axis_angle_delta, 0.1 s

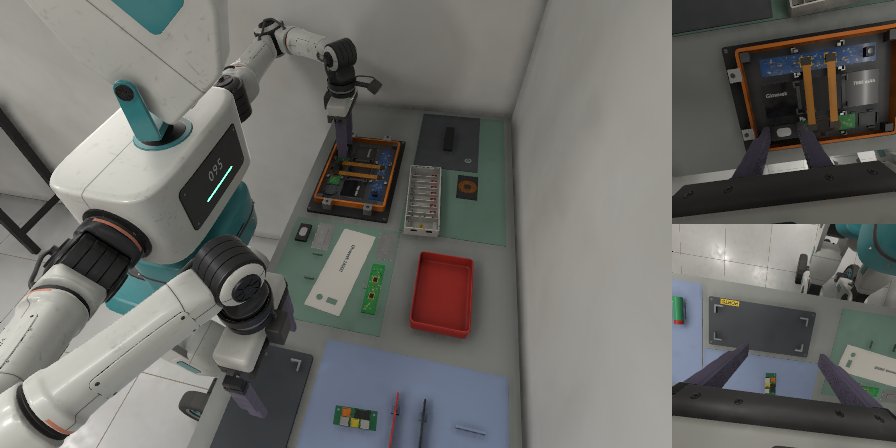R 343 -262 906, 1 1 -100, -3 100 1, 128. L 279 382 830, 0 -1 -100, 3 -100 1, 49. Base. Camera 545 -468 1519, -23 62 -75, 96 28 -6

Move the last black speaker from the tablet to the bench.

right position: 0.0 0.0 0.0
left position: 0.0 0.1 1.2; rotation: 0.75 -0.66 0.05 0.1; gripper: 3.9
